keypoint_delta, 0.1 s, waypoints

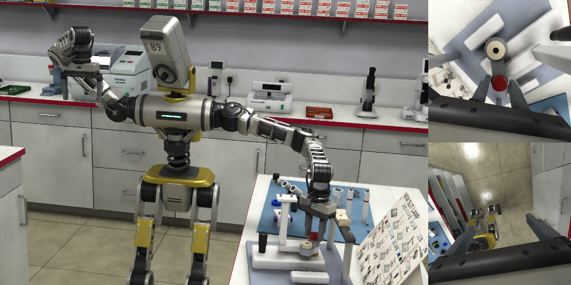R -436 363 1744, 0 100 0, -99 0 15, 110. L 345 722 1487, -1 100 0, -65 -1 76, 39. Base. Camera 846, 1 28 96, 100 -4 0

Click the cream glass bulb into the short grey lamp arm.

L500494500500501500499501500 B500500500
